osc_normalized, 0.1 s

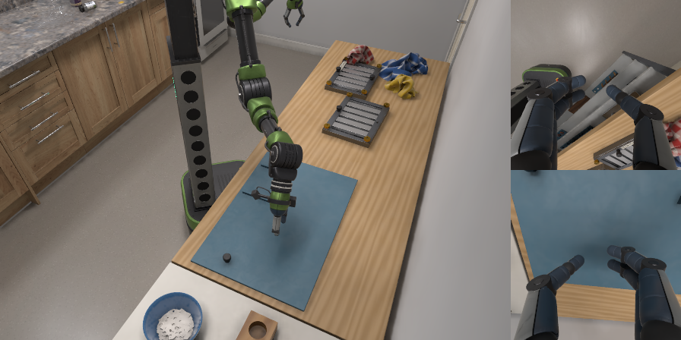R 53 -862 968, 0 0 -100, 46 89 0, 33, tips 0 -26 145, 12 24 146, -12 24 146. L 541 474 998, 0 0 -100, 100 -4 0, 30, tips 0 24 145, 12 -23 146, -12 -23 147. Base. Camera -194 -1553 1904, 18 70 -69, 97 -25 0

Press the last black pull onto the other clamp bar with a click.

[0.000, 0.000, 0.000, 0.000, 0.000, 0.000, 0.48, 0.000, 0.000, 0.000, 0.000, 0.000, 0.000, 0.000, 0.000, 0.000, 0.000, 0.000, 0.000, 0.000, 0.000, 0.000, 0.53, 0.000, 0.000, 0.000, 0.000, 0.000, 0.000, 0.000, 0.000, 0.000, 0.000, 0.000, 0.000]
